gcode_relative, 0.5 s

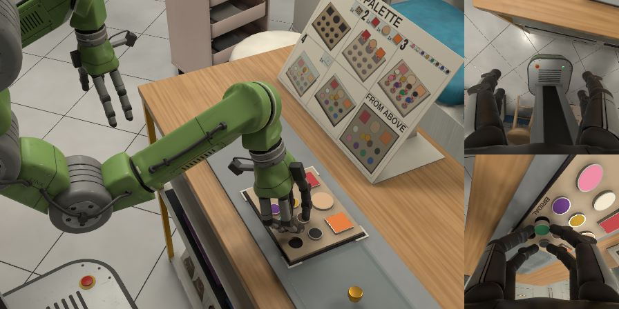R 467 -362 49, 18 -29 -94, 85 52 0, 22, tips 18 -18 147, 18 20 147, -18 15 145, -18 -13 145. L 305 89 110, 0 0 -100, 0 -100 0, 126, tips 18 74 147, 18 -74 147, -18 -74 147, -18 74 147. Base. Camera 44 -822 803, 39 61 -69, 84 -55 -2

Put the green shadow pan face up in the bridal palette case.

T1 G91 G1 X-1.1 Y1.7 Z-5.6 A0.0 B0.0 C0.0 S7.1
